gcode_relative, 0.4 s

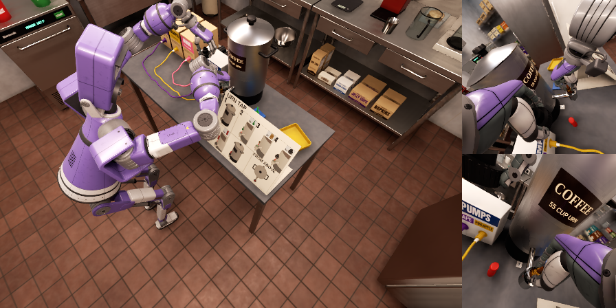R 616 -35 1007, 0 -1 -100, 99 -12 0, 6, tips 15 32 124, 16 61 125, 6 44 74, -10 40 66. L 633 115 1122, 0 0 -100, -62 79 0, 36, tips 15 -20 124, 24 -71 125, 6 -71 126, -10 -43 56. Base. Camera 126 -767 1872, 30 40 -87, 80 -60 0

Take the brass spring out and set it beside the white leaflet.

T1 G91 G1 X0.0 Y-0.1 Z1.8 A0.0 B0.0 C0.0 S1.1
T1 M100 (thumb) -0.2 2.7 -0.7
T1 M100 (index) -0.6 -4.6 -0.6
T1 M100 (ring) 0.0 -0.1 -1.4
T2 G91 G1 X0.0 Y0.0 Z0.0 A0.0 B0.0 C0.0 S21.3
